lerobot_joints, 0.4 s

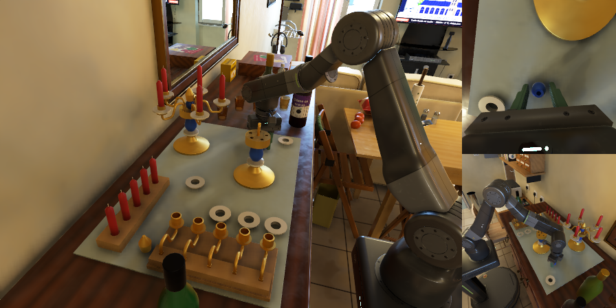R joints 35 47 70 0 63 -151, 498 -384 20, 0 0 -100, 90 44 0, 41. Torso joints 513. Base. Camera 408 521 563, 18 -82 -54, -97 -25 4
{"j1.pos": 34.8, "j2.pos": 46.9, "j3.pos": 70.4, "j4.pos": 0.1, "j5.pos": 62.7, "j6.pos": -151.2, "grip.pos": 38, "t1.pos": 513.5, "forward.pos": 0.0, "left.pos": 0.0, "turn_left.pos": 0.0}

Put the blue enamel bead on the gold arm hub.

{"j1.pos": 34.8, "j2.pos": 47.0, "j3.pos": 70.3, "j4.pos": 0.2, "j5.pos": 62.7, "j6.pos": -151.2, "grip.pos": 21, "t1.pos": 513.5, "forward.pos": 0.0, "left.pos": 0.0, "turn_left.pos": 0.0}
